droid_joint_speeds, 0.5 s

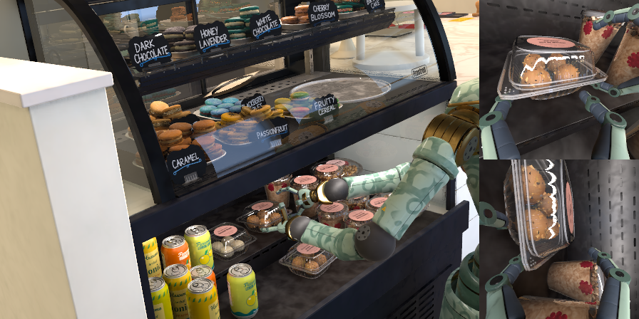R joints 55 -21 -49 43 -37 -31 70, 577 189 647, 87 35 -34, 36 -1 93, 64, tips 0 -38 96, 0 37 96. L joints 27 45 -25 84 -89 13 -132, 544 252 619, 88 -37 -31, -36 -93 7, 65, tips 0 28 97, 0 -48 94. Torso joints 157. Camera -503 1288 1342, 71 -62 -33, -68 -72 -10

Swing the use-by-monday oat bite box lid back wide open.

[0.00, 0.00, 0.00, -0.01, -0.01, 0.01, 0.01, 0.41, 0.000, 0.004, 0.001, 0.000, 0.000, 0.000, 0.04, 0.04, -0.09, 0.01, -0.05, -0.06, 0.11, 0.39, 0.000, 0.000, 0.000, 0.000, 0.030, -0.016, 0.001]
